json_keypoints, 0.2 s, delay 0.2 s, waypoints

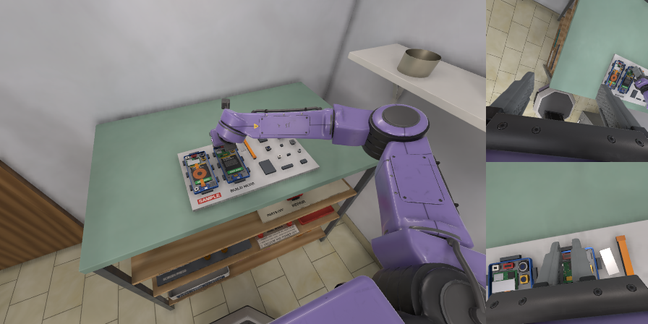R 644 -163 46, 63 0 -78, 0 -100 0, 17. L 506 339 384, 28 -18 -94, 17 -96 23, 94. Base. Head -22 48. Camera 123 -29 530, 62 -25 -74, -37 -93 0
{"right": {"points": [568.9, -162.7, 139.4, 644.2, -143.9, 46.0, 644.1, -181.2, 45.9]}, "left": {"points": [473.0, 360.2, 497.6, 516.3, 284.4, 397.3, 496.5, 393.6, 371.2]}, "base": [0.0, 0.0, 0.000], "head": [-0.384, 0.836]}

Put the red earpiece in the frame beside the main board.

{"right": {"points": [569.2, -160.6, 137.0, 644.9, -143.0, 44.0, 644.9, -178.3, 44.0]}, "left": {"points": [472.9, 360.0, 498.3, 516.1, 284.2, 398.0, 496.4, 393.4, 371.8]}}
